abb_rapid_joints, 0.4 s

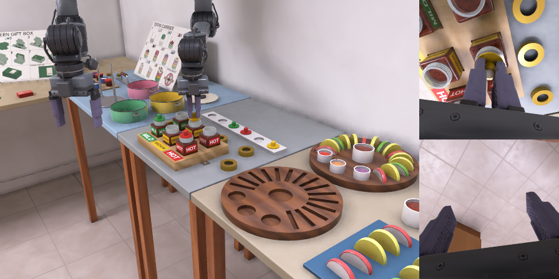R joints 19 2 0 82 13 -99 17, 546 -276 195, 5 0 -100, 49 87 2, 94. L joints 0 0 -25 92 -1 -92 13, 394 80 108, -1 0 -100, 23 97 0, 14. Torso joints 773. Base. Camera 1561 -265 573, -86 29 -42, 33 94 -3
T_ROB_R: MoveAbsJ [18.6,1.9,-0.2,82.5,13.0,-98.5,16.5], vmax, fine, tool0;
T_ROB_R: g_MoveTo 94.0;
T_ROB_L: MoveAbsJ [-0.3,-0.1,-24.7,91.9,-1.4,-92.1,12.8], vmax, fine, tool0;
T_ROB_L: g_MoveTo 13.6;
Set_torso [773.0];
Set_base [0.0,0.0,0.0];

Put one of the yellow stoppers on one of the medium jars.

T_ROB_L: MoveAbsJ [-0.1,-0.1,-24.6,90.4,-1.4,-90.5,12.7], vmax, fine, tool0;
T_ROB_L: g_MoveTo 0.0;
Set_base [0.2,-0.2,0.0];
